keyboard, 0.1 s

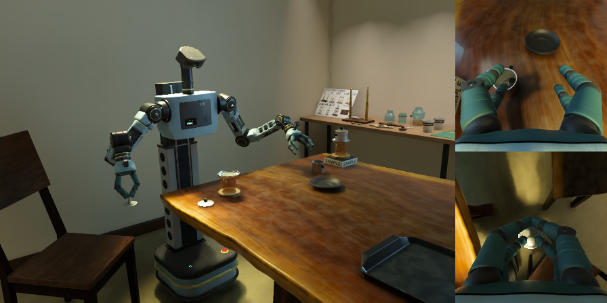R -407 491 1308, 16 92 -36, -92 0 -40, 0, tips 19 -4 130, 19 6 130, -19 13 131, -19 -14 131. L 378 474 1836, 37 56 -74, -89 0 -45, 84, tips 19 51 131, 19 -49 132, -19 -49 132, -19 49 132. Base. Camera 609, -1 25 97, 100 5 0

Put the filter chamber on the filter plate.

L> d12 f8 w8 q1 z6
